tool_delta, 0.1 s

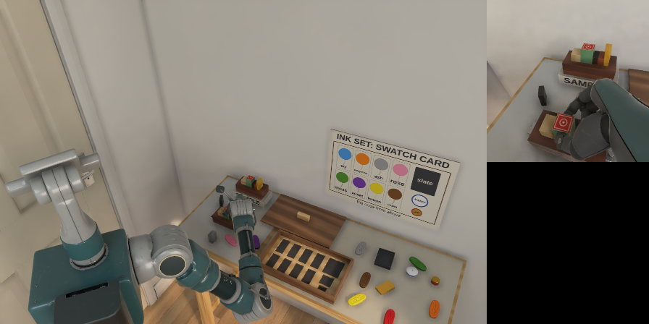R -126 1111 1141, -54 78 30, 52 2 86, 13, tips 15 27 124, 15 65 126, 7 45 62, -10 43 56, -22 42 51. Base. Camera 1177, -4 61 79, 100 6 0

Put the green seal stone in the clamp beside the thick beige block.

R500500500500500500487t500502499i501497500m500500500r500500500l500500500 B500500500
